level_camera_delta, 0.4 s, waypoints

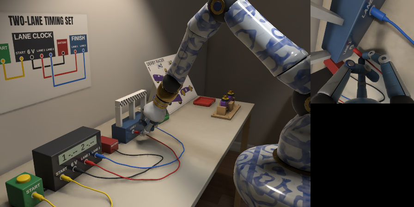R -48 432 989, -45 86 23, 77 50 -39, 14, tips 0 27 99, 8 3 144, -8 2 144. Base. Camera 475, 0 30 95, 100 -1 0

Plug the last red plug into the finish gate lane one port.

R490498504500500500486t500500500i491498495m510499495 B500501500
